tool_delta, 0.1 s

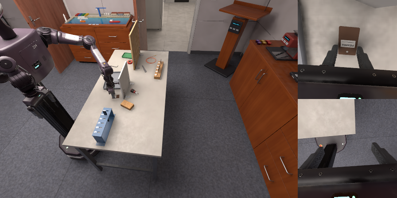R -602 616 499, 0 100 0, -13 0 -99, 110. L -373 986 937, 0 100 0, 10 0 -99, 44. Base. Camera 1006, -3 75 67, 100 4 0

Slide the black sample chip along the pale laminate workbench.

R500500500500500500500 L512501502500500499513 B500500500
